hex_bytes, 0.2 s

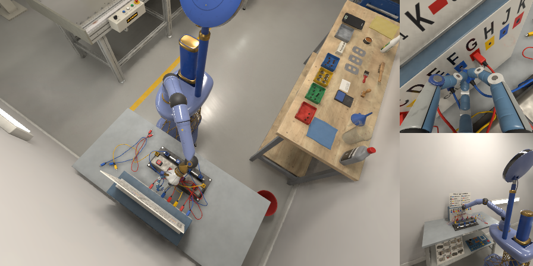R -143 1117 111, -68 55 -48, 2 67 74, 4, tips 0 -6 143, 12 3 146, -11 3 146. Base. Camera 1315, 7 92 38, 100 -7 0

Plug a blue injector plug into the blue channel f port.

80D7EF828800800800E70800800800800800800800800800800800800
